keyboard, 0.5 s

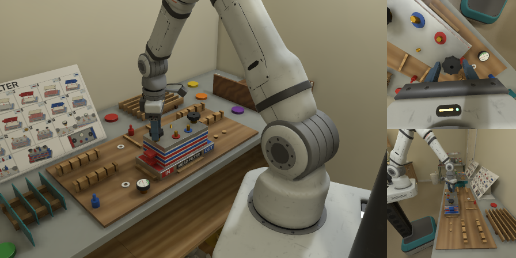R -111 550 923, 0 100 0, -3 0 -100, 55. Base. Camera 703, 1 50 86, 100 -1 0

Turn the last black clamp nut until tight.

> s1 q59
